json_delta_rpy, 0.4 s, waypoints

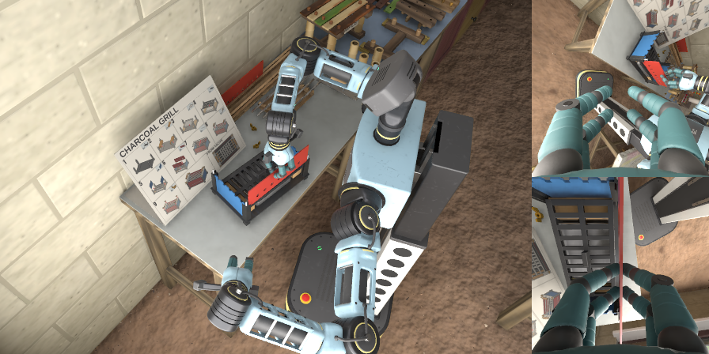R 323 31 979, -4 -2 -100, -87 48 3, 0, tips 19 -5 130, 19 7 131, -19 6 131, -19 -6 130. L 302 433 1100, 12 -63 -77, 14 -75 64, 20, tips 19 18 131, 19 -18 131, -19 -18 131, -19 18 131. Base. Camera 142 840 2157, 15 -54 -83, -95 -31 3

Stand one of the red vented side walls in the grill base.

{"right": {"position": {"x": -2.5, "y": -3.8, "z": -29.8}, "rotation": {"roll": 1.8, "pitch": -0.7, "yaw": 0.0}, "thumb": {"thumb_x": 0.0, "thumb_y": 26.1, "thumb_z": -18.0}, "index": {"index_x": 0.0, "index_y": -39.9, "index_z": -35.0}, "middle": {"middle_x": 0.0, "middle_y": -40.0, "middle_z": -35.0}, "ring": {"ring_x": 0.0, "ring_y": 38.0, "ring_z": -32.0}}, "left": {"position": {"x": -0.2, "y": -0.1, "z": 0.1}, "index": {"index_x": 0.0, "index_y": -0.1, "index_z": -0.3}, "middle": {"middle_x": 0.0, "middle_y": -0.3, "middle_z": 0.1}, "ring": {"ring_x": 0.0, "ring_y": 0.3, "ring_z": 0.1}}, "base": {"forward": 0.1, "left": 0.1, "turn_left": 0.0}}
